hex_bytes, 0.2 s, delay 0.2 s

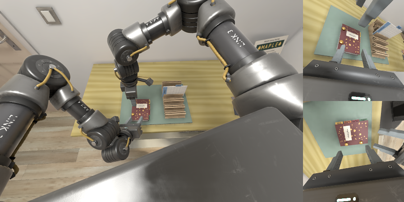R -91 501 340, 0 100 1, 12 1 -99, 70. L -80 559 246, 22 54 81, 96 -29 -7, 51. Base. Head -20 57. Camera 1452, 0 84 54, 100 0 0

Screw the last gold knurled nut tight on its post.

done
